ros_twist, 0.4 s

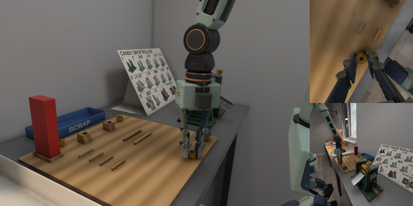R 315 38 35, 0 0 -100, -76 -65 0, 23. Base. Camera 150 548 312, 47 -84 -28, -87 -49 3

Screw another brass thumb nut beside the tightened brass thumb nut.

twist: {linear: {x: 0.001, y: 0.000, z: 0.045}, angular: {x: 0.00, y: 0.00, z: 0.00}}
gripper: {position: 0.012}
cmd_vel: {linear: {x: 0.000, y: 0.000}, angular: {z: 0.000}}
